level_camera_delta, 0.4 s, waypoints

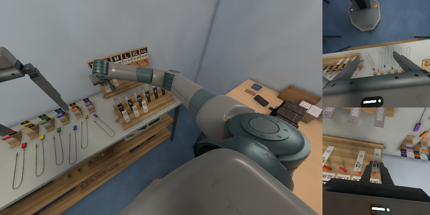R -379 440 602, -42 71 57, -81 0 -59, 27. L -353 247 179, 0 100 0, -80 0 -60, 128. Base. Camera 620, 0 75 66, 100 0 0

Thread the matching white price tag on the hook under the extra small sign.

R499500502500500500497 L500500500 B500500500
